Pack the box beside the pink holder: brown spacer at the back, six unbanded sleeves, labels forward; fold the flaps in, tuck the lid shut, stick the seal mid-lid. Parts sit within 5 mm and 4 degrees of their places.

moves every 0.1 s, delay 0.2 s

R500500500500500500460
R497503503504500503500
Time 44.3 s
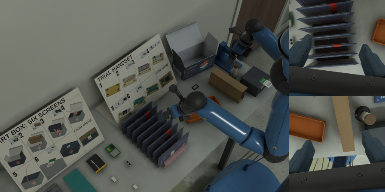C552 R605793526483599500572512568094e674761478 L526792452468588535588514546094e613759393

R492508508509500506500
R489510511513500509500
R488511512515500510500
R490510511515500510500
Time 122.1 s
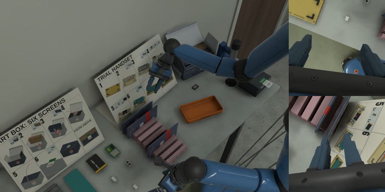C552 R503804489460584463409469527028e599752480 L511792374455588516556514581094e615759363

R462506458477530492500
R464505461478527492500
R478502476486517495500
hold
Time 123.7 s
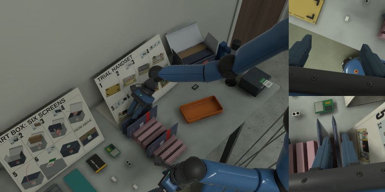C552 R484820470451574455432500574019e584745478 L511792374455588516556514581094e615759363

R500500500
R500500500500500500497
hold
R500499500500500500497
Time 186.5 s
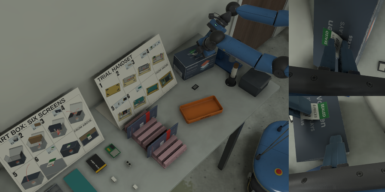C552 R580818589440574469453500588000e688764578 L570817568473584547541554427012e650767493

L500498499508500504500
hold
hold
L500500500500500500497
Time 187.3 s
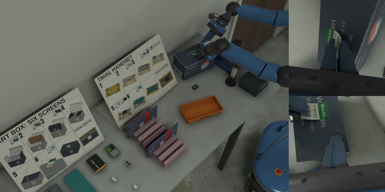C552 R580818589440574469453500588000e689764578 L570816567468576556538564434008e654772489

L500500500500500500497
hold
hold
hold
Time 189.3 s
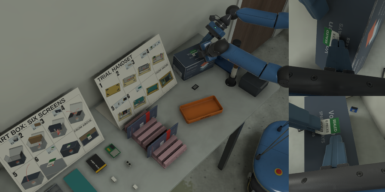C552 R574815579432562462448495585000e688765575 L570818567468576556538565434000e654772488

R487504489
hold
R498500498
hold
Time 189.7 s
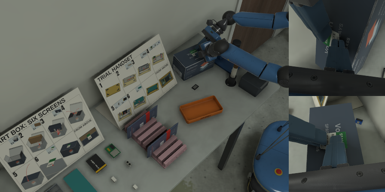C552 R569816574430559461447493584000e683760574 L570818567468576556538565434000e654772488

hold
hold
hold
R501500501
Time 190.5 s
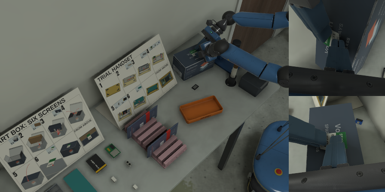C552 R569816575430559461447493584000e683760574 L570818567468576556538565434000e654772488

R508502506500501500500
R507504505
R503507501
R500505500
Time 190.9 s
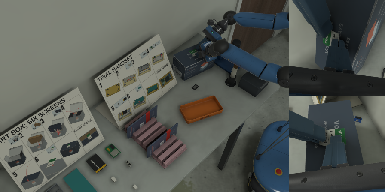C552 R571817576429559461448493585000e686763574 L570818567468576556538565434000e654772488

hold
L498500499
L497500498
L497500498
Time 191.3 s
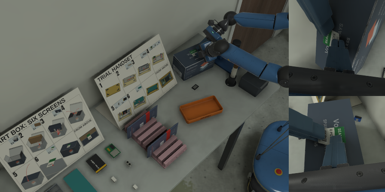C552 R571818576429559461448493585000e686762574 L570818567468576556538565434000e654772489

hold
hold
L499500499
R501504499 L500500500
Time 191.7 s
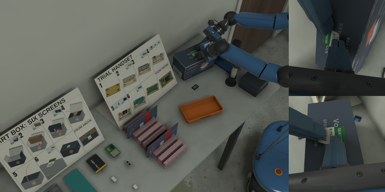C552 R571818576429558461448493585000e686762574 L570818567468576556538565434000e654772488

R501500499
R500497499
R494496495
R489497492
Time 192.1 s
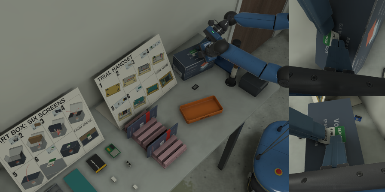C552 R571817576429559461448493585000e686763574 L570818567468576556538565434000e654772488

R491503494
R497507498
R500506500
hold
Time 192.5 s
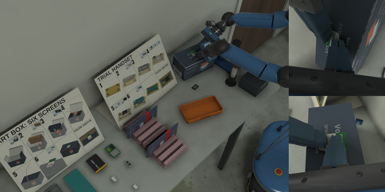C552 R568817574429559461448493585000e682758574 L570818567468576556538565434000e654772488

hold
L500500500499500500512
R502505499500500499500
hold
hold
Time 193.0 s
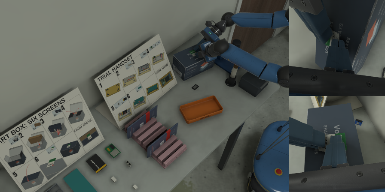C552 R568817574429558461448493585000e682758574 L570818567468577556538564434000e654772489

R501505500
hold
L501500499
L502497496
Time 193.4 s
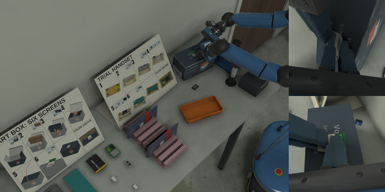C552 R568817574429558461448493585000e682758574 L570818567468577556538564434012e654772489

L503492493
L504488492
L504489493
L502494496
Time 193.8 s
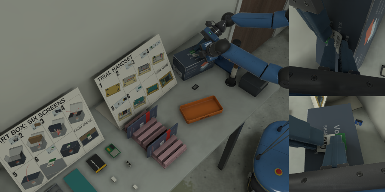C552 R568817574429558461448493585000e682758574 L571815565468577555538564433012e656774487

L500499499
hold
hold
hold
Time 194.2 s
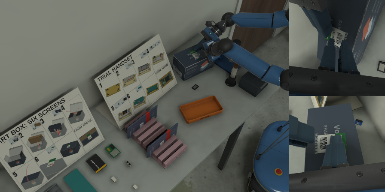C552 R568817574429558461448493585000e682758574 L572813563468577555538564433012e657775486

hold
R502500500
R504494502
R513485511
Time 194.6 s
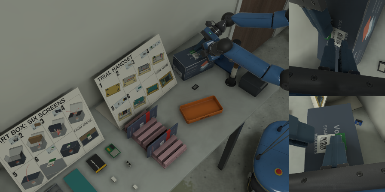C552 R568817574429559461448493585000e682759574 L572813564468577555538564433012e657775486

R525478521
R534475526500501499500 L498501504500499500500
R538475528500501498500 L495504510
R540478527500502497500 L493506513
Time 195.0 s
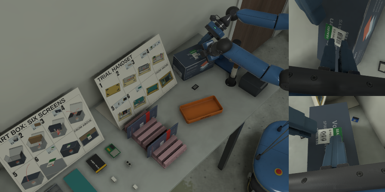C552 R577809582429560462448493585000e693769575 L571814564468577555539564434012e656774487

R541481525500503495500 L493507513500499500500
R543483524500503493500 L495508509
R545483524500504493500 L498509503
R546483524501504493500 L501506500
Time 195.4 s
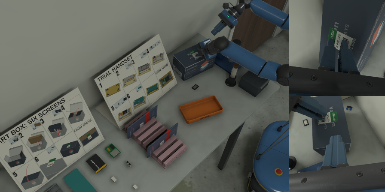C552 R595800593432564465452496587000e705776576 L569817570467577555540564434012e653770490

R544484522501503493500 L501503499
R530490515500502495500 L501503499500500500500
R511497506
R501500501 L501500499
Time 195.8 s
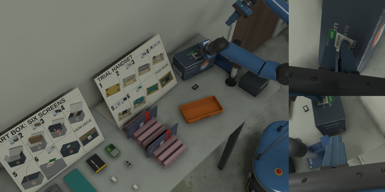C552 R613794602436570469456499590000e712780577 L569818570466576555539565435012e653770490

L501497500
L497496506
L492495514
L493500512
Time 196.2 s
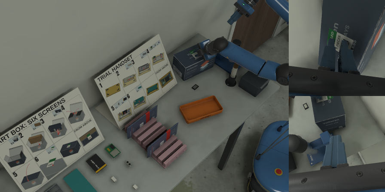C552 R613794602437571469456500590000e712780578 L568817571467577555539564434012e652770491

L497507505
L500507500
hold
hold
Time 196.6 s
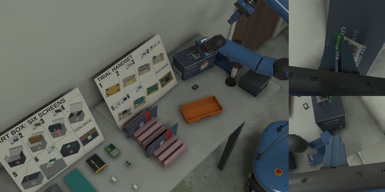C552 R613794602437571469456500590000e712780578 L566818574467576555539565434012e650766494

hold
L500500499
L500497500
L496495506
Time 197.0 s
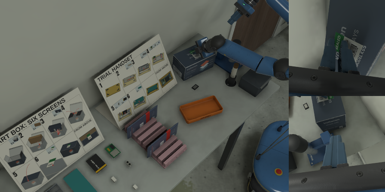C552 R613794602437571469456500590000e712780578 L566818574467576555539565434012e650766494

L492495513
L494501511
L498507505
L500506501
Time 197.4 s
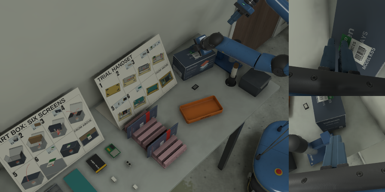C552 R613794602437571469456500590000e712780578 L564816577467576555539564434012e647763496

hold
hold
hold
L501501499
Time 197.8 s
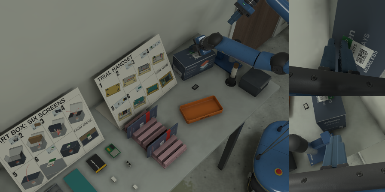C552 R613794602437571469456500590000e712780578 L564818578467576555539565435012e646761498

L501497499
L500496499
L500497500
hold
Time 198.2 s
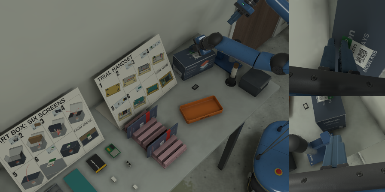C552 R613794602437571469456500590000e712780578 L564817578467577555539564434012e646762497

hold
R500500500500500500540 L500482496500501500540
R500500500500500500540 L499466490500504500540
R500499500500500500540 L497468477500509500540
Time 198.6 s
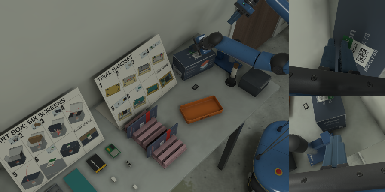C552 R613794602437571469456500590000e712780578 L564814577467577555539564434012e647762497

R501499499500500500540 L496479465500514500540
R500499499500500500540 L495484459500516500540
R500500499500500500540 L494484457500517500540
R500500500500500500529 L495484456500517500532
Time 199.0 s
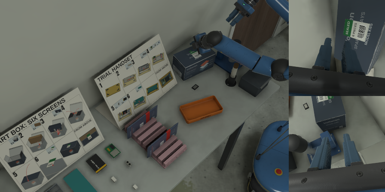C552 R613794602437571469456500590041e712780578 L562803564477577560526564428038e644765489

L496485460500516500500
L497490475500510499500
L499496491
hold
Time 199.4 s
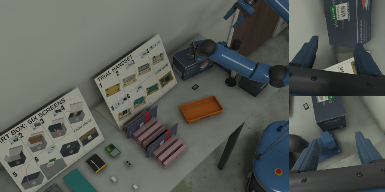C552 R613794602437571469456500590070e712780578 L560798549490576564511564424070e639764481

L500500500500500500500
hold
hold
hold
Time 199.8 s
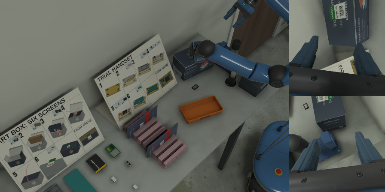C552 R613794602437571469456500590070e712780578 L560798548491577564511564424070e639763481

hold
hold
hold
hold
hold
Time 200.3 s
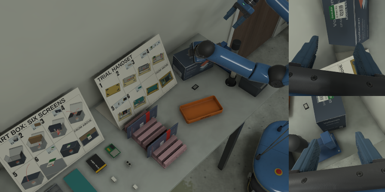C552 R613794602437571469456500590070e712780578 L560798548491577564511564424070e639763481

hold
hold
hold
hold
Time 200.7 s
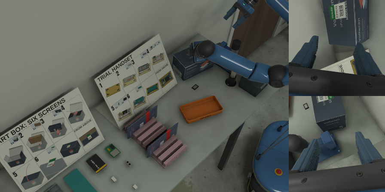C552 R613794602437571469456500590070e712780578 L560798548491577564511564424070e639763481

done
